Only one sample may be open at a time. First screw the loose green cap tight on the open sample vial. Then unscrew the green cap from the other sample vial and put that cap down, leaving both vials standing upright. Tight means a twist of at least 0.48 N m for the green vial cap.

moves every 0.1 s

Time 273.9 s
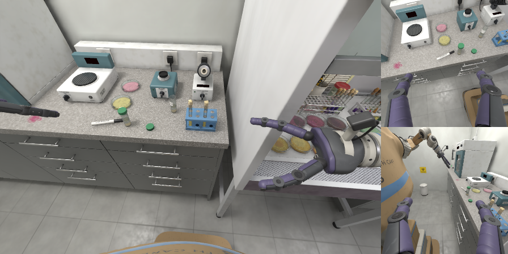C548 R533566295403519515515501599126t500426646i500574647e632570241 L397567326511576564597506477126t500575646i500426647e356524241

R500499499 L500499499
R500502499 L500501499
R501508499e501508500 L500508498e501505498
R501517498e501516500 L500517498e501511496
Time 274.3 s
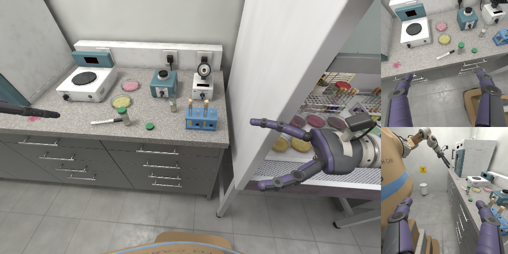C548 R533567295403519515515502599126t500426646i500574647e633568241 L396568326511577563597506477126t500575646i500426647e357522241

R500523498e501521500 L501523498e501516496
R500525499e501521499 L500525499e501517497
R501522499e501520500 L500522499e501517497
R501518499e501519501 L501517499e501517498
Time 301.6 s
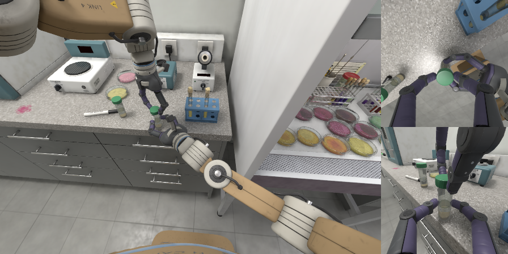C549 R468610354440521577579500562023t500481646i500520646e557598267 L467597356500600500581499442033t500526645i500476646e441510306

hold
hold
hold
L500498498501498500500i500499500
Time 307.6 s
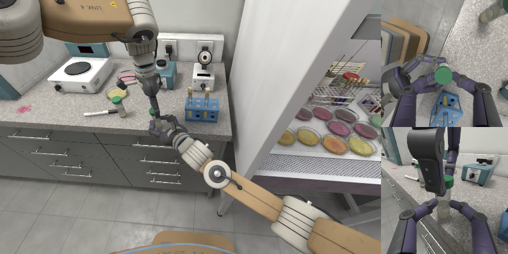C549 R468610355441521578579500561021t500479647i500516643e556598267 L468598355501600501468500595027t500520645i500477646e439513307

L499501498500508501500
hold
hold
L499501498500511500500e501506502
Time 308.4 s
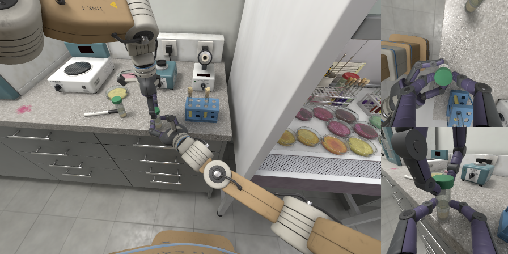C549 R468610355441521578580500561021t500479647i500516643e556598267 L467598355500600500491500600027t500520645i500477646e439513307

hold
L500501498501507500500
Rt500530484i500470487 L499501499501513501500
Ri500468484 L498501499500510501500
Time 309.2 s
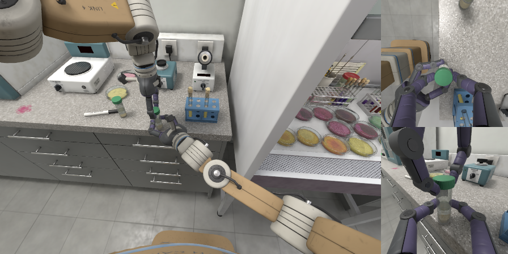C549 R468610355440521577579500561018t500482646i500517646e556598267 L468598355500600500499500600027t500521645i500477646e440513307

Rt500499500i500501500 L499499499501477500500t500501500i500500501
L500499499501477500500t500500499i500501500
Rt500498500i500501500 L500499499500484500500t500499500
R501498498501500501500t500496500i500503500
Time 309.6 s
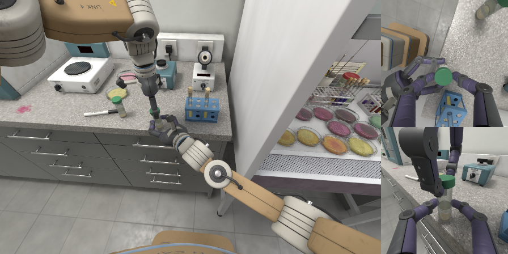C549 R468610354440521577579500561024t500480646i500520647e557598267 L467598355500600500470500595032t500523645i500474647e439514308

Rt500488500i500511500 Lt500499500i500505499
R500499498i500513500 Lt500496499i500510498
Rt500493500i500509500 Lt500494498i500512497
Ri500503500 L500499498i500510497
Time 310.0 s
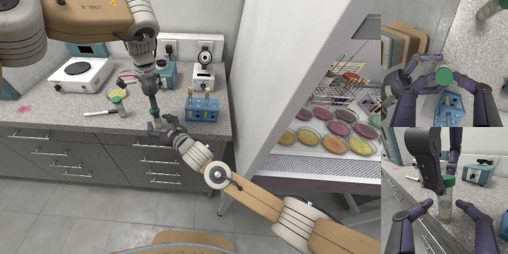C549 R468610354440520577579500561046t500468646i500531647e557598266 L467598355500600500469500595030t500523646i500476646e439514308

Lt500495498i500507498
Ri500499500 Lt500497499i500505499
L501499497t500499500i500502500
L502499496t500501500i500499500
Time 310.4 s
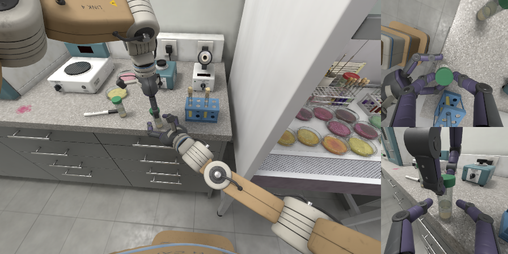C549 R468610354440520577579500561047t500468646i500531647e557598266 L467598355500600500469500595031t500523646i500476647e439514308

Lt500503500i500497500
Lt500505500i500495500
Lt500510500i500491500
hold
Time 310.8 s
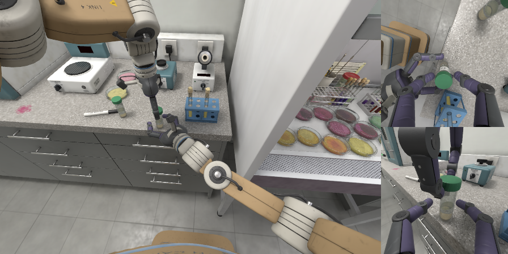C549 R468610354440520577579500561047t500468646i500531647e557598266 L468598355500600500469500595042t500529646i500471647e439514308

Li500495500
L500498498
L500493497
L501489497501499501500i500501500
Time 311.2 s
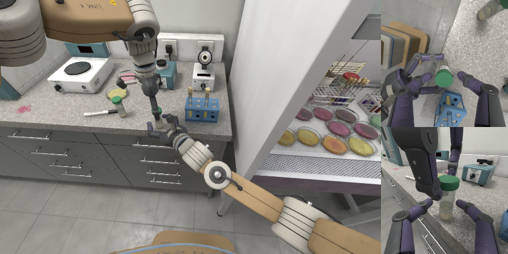C549 R468610354440520577579500561047t500468646i500531647e557598266 L468597354500600500469500595052t500535646i500466647e439514307

L501487497500494501500t500496500i500506499
L501487497500486500500t500498500i500502500
L501489497500473499500t500496500i500506499
L500493497500462500500t500500501i500499500e504502500
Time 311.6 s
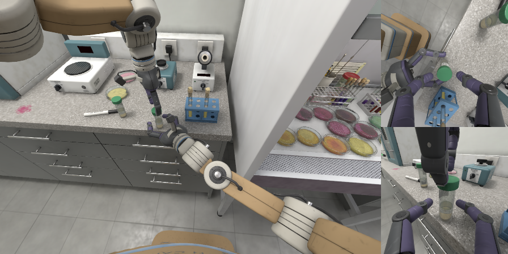C549 R468610354440520577579500561047t500468646i500531647e556598266 L468592354500600501450500586045t500532646i500470646e439512307

L500497497500459500500e506501500
L501497497500463500500t500501500e505499499
L501497497500473500500
L501497498500484500500
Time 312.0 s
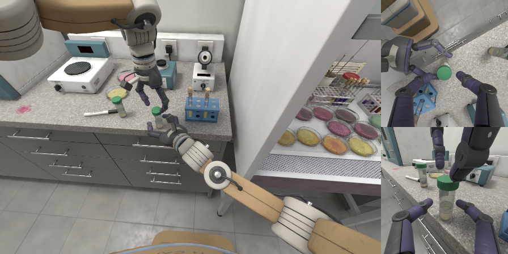C549 R468610354440520577579500561047t500468646i500531647e557598266 L468591354500600500414500551047t500532646i500469646e440512307

L500499498500492500500
hold
hold
hold
R502498498t500502500i500497500 L501504499t500498500i500503500
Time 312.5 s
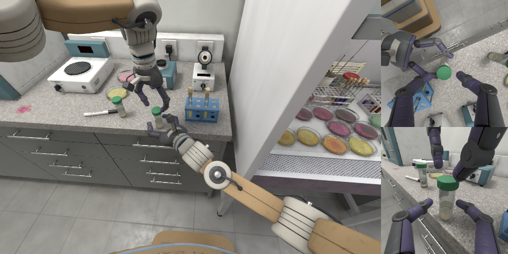C549 R468610354440520577579500561047t500468646i500531647e557598266 L468591354500600500410500544047t500532646i500469646e440512307

R504498498t500506499i500492498 L501510500t500494499i500508499
R504499498t500502500i500497500 L501513500t500497500i500503500
R504499498t500506499i500492499 L500512499t500501500i500499500
Rt500502500i500498500 L500506498t500502501i500497501
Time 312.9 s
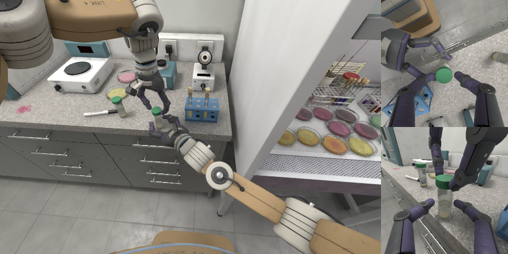C549 R469610354440520577579500561037t500472646i500526646e558599266 L468596355500600500410500544039t500529646i500473646e441515308

Rt500500501i500501500 Lt500501500
Rt500498501 L500499498
Ri500503501
Rt500506500i500496501
hold
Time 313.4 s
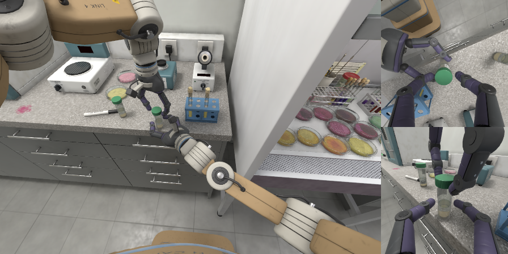C549 R470610354440520577579500561035t500474646i500526647e558599266 L468597355500600500410500544042t500530646i500471647e440516308

Rt500506500i500495500
Rt500506500i500494500
Rt500506500i500494500
Rt500503499i500495499
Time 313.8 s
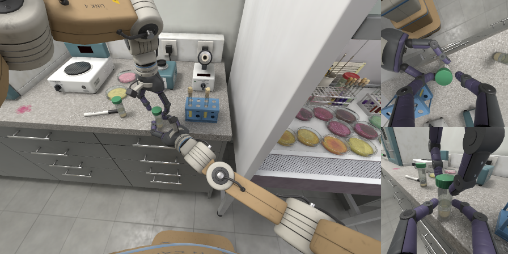C549 R470610354440520577579500561025t500480647i500522648e558599266 L468597355500600500410500544043t500530646i500471647e440516308

Rt500506497i500489496
Rt500510495i500482492
Rt500511496i500483493
Rt500512496i500483494
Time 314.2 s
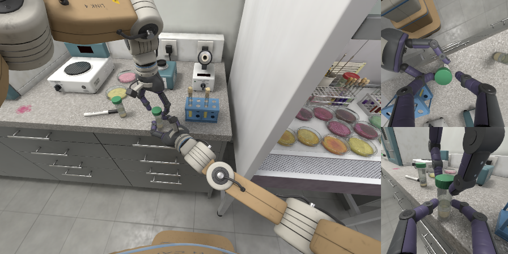C549 R470610354440520577579500561023t500481646i500520646e558599266 L468597355500600500410500544043t500530646i500471647e440516308

hold
hold
Rt500518492i500473488 Lt500495500i500505500
Rt500526488i500462480
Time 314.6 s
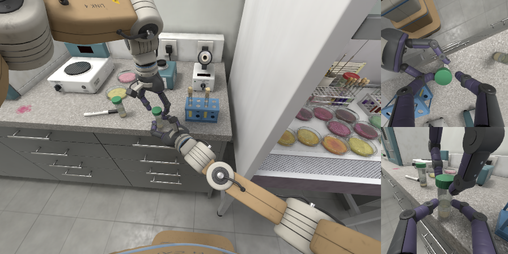C549 R470610354440520577579500561022t500481646i500520647e558599266 L468597355500600500410500544041t500529646i500472647e440516308

Rt500526487i500462479 Lt500495500i500505500
Lt500495500i500501500
Ri500462479 Lt500496500i500499500
Lt500498500
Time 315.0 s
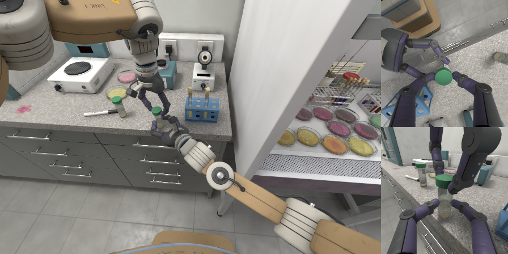C549 R470610354440520577579500561021t500482645i500520646e558599266 L468597355500600500410500544032t500523646i500473647e440516308

Lt500492497i500517495
Lt500483493i500532488
Lt500475488i500540480
Li500538481
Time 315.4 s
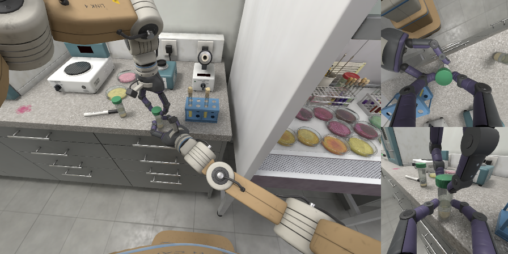C549 R470610354440520577579500561021t500482645i500520646e558599266 L469597355500600500410500544028t500521645i500477646e440516308

Lt500474488i500538481
Lt500475489
hold
hold
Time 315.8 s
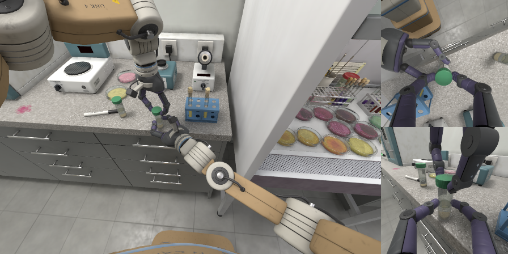C549 R470610354440520577579500561021t500482645i500520646e558599266 L469597355500600500410500544028t500521645i500476646e440516308

L500499498500508500500
L500500498500521500500
L500501498500532500500
L500502498501536500500
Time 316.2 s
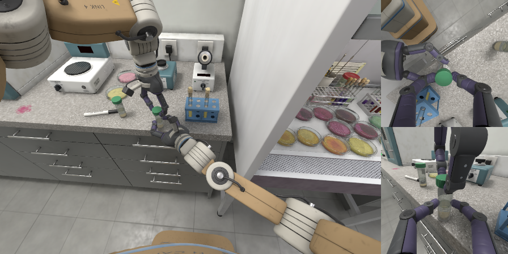C549 R470610354440520578579500561021t500482646i500519646e558599266 L468597355500600500425500566027t500520645i500476646e440515308

L500502498501528500500
R501498498 L499502499500515501500
hold
hold
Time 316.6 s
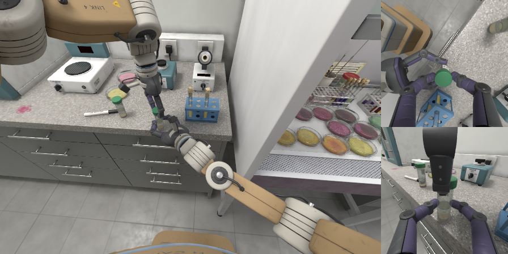C549 R470610354441520578579500561020t500482646i500518645e558599266 L469597355500600500444500583027t500520645i500476646e440514307

Ri500465481
L500502499501507500500
L500502499501519500500
L500501499500522500500
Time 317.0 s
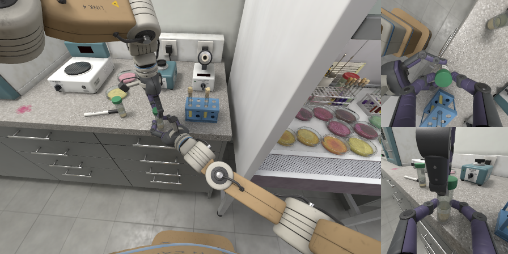C549 R470610354441520578580500561019t500482646i500517645e558599266 L469598355500600500454500589027t500520645i500476646e440513307

L500501499500513500500
Rt500527487i500466483
hold
hold
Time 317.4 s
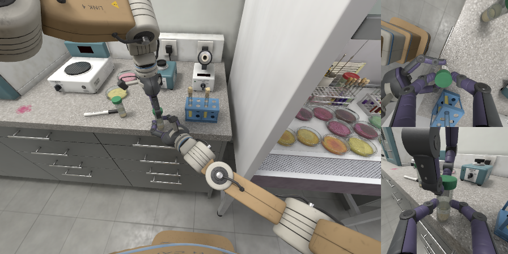C549 R470610354441520578580500560020t500481646i500517644e557599266 L468598355500600500463500593027t500520645i500476646e440512307

L500501499501506500500e502508503
L500501499501509500500
L500501499500507500500
hold
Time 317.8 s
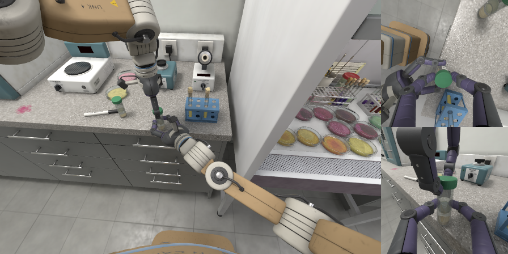C549 R470610354441520578580500561015t500484645i500516645e557599266 L469598354501600500471500596027t500520645i500476646e440513307

L500501499501501501500
hold
hold
Rt500518491i500474488 L499501500501490500500t500482493i500530488
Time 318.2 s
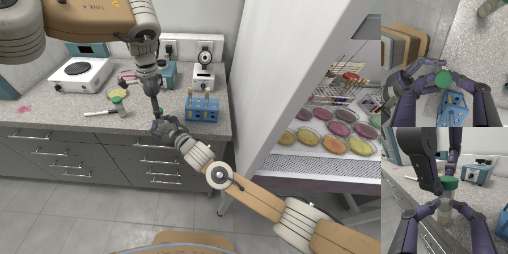C549 R469610354440520578579500561015t500485645i500516645e558599266 L469598354500600500472500596027t500520645i500476646e440513307

R501498497t500506498i500490497 L499500500501481500500t500494498i500511497
Rt500499500i500501500 L499499500501476501500t500501500i500500501
L499499499501477501500t500500499i500501500
Rt500497500i500501499 L500499499500485501500t500499500
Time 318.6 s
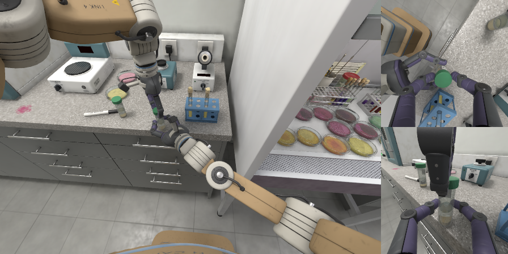C549 R469610354440520577579500561019t500484645i500519646e558599266 L469597354500600500445500584031t500521645i500474647e440515308

Rt500495500i500502499 L500499499500494500500
Rt500486501i500511500 L500500498t500500501i500505499
Ri500513500 L499500498501499500500t500496499i500510498
Ri500511500 Lt500493498i500512497
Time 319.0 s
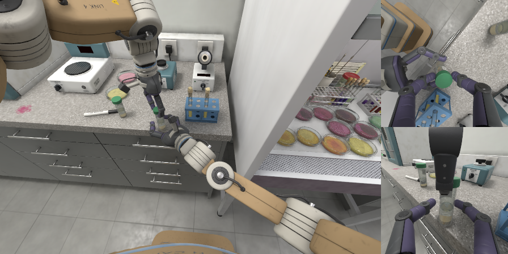C549 R470610354440520577579500561040t500472646i500529646e558599266 L468597355500600500441500581030t500522646i500475646e440515308

Rt500497500i500503500 Lt500495498i500508498
Li500506499
Rt500499500i500498500 L501499497t500497499i500504499
L502499496t500499500i500501500
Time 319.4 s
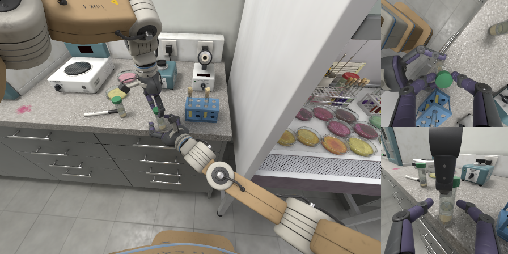C549 R470610354440520577579500561046t500469646i500532646e558599266 L468597355500600500441500581029t500521645i500476646e440515308

L503499495t500501500i500499500
Lt500503500i500497500
Lt500505500i500495500
Lt500512500i500490500
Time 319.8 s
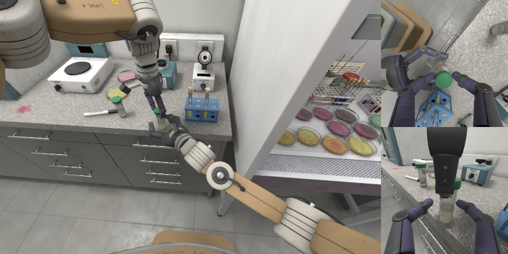C549 R470610354440520577579500561046t500469646i500531646e558599266 L469597354500600501441500581035t500525646i500473646e440515308

Li500493500
Li500496500
L500498497t500502500
L501493497
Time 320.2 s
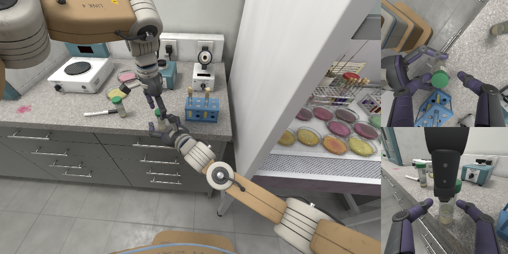C549 R470610354440520577579500561046t500469646i500531646e558599266 L469597354500600501441500581052t500535646i500466646e439515308

R501498498 L501487497500498500500
R502495497 L501486497500489500500t500496500i500505500
R503491496 L501487496500479500500t500497500i500502500e507496498
R503489496 L501491497500468500500t500496500i500506500e505495497
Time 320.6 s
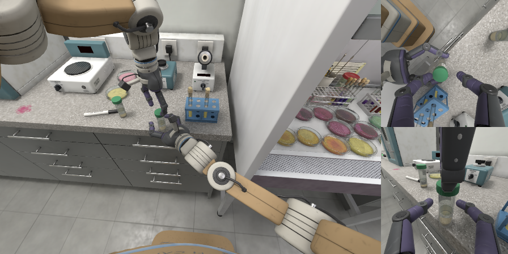C549 R470608353440520577579500561046t500469646i500531646e559599266 L470593353500600501429500571047t500532646i500469646e440513307

R503490496 L500494497500461500500t500500501i500500501e506497498
R502493497 L500496497500468500500t500501500i500499500e505499499
L500497498500479500500t500501500i500498500
L500498498500490500500
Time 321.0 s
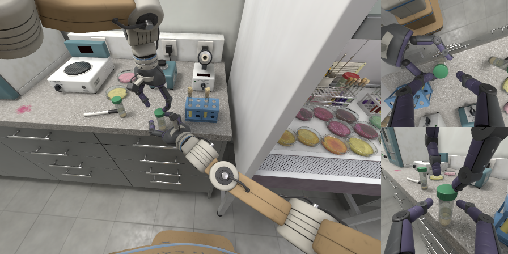C549 R471606352440520577579500561046t500469646i500531646e560599266 L470591353500600501406499533047t500532646i500469647e441511306

hold
hold
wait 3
R499499498
hold
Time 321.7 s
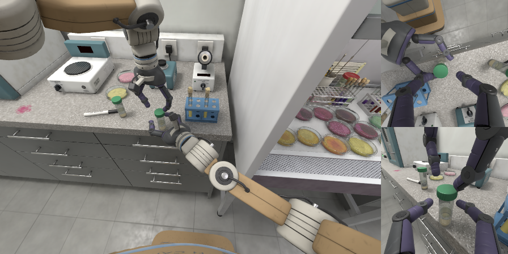C549 R470606352440520577579500561046t500469646i500531646e560599266 L470591353500600500405499530047t500532646i500468647e441511306

hold
R501498499
hold
L502500497t500498500i500504500
L504502496t500494499i500509498
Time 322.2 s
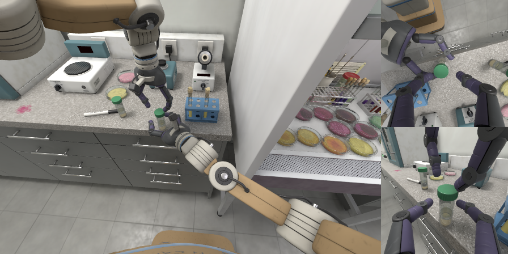C549 R470606352440520577579500561046t500469646i500531646e560599266 L470591353500600500405500530044t500531646i500470646e441511306

L505506496t500497500i500504500
L504510497t500501500i500498500
L503511497
L501509497
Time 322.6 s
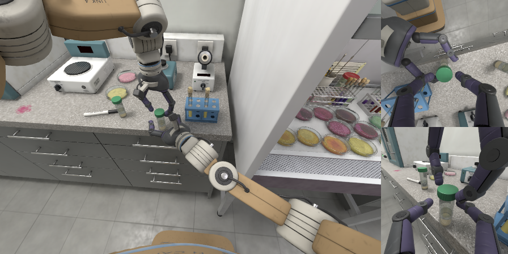C549 R470606352440520577579500561046t500469646i500531646e559599266 L472596352499600500405499530043t500530646i500471646e441513307

L500506498
L500502498
hold
L500499498
Lt500495500i500504500
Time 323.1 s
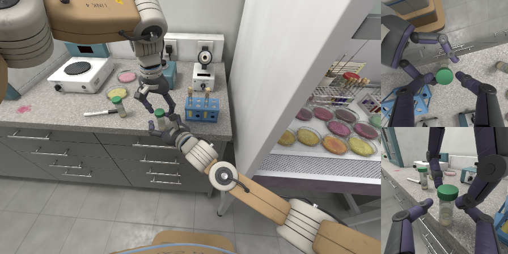C549 R470606352440520577579500561046t500469646i500531646e560599266 L472597352500600500405499530044t500531646i500470646e441515307

hold
Li500504500
Lt500496500i500504500
Lt500496500i500504500
